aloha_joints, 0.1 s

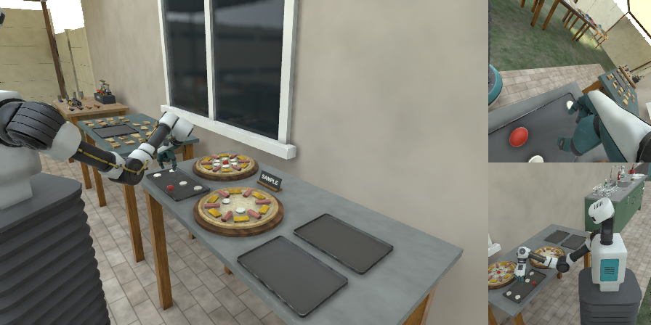R joints 45 1 75 40 -108 -75, 573 -139 81, 10 0 -99, 2 100 0, 30, tips 15 16 125, 15 78 126, 6 43 74, -10 41 65, -22 39 59. Torso joints 396. Base. Camera -453 -925 585, 87 35 -36, 37 -93 0
[0.786, 0.025, 1.303, 0.698, -1.881, -1.311, 0.31, 0.015, 0.016, 0.125, 0.015, 0.078, 0.126, 0.006, 0.043, 0.074, -0.010, 0.041, 0.065, -0.022, 0.039, 0.059, 0.396, 0.000, 0.000, 0.000]

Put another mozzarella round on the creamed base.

[0.847, -0.080, 1.152, 0.612, -1.813, -1.400, 0.32, 0.015, 0.016, 0.125, 0.015, 0.077, 0.126, 0.006, 0.043, 0.074, -0.010, 0.041, 0.065, -0.021, 0.039, 0.059, 0.396, 0.000, 0.000, 0.000]
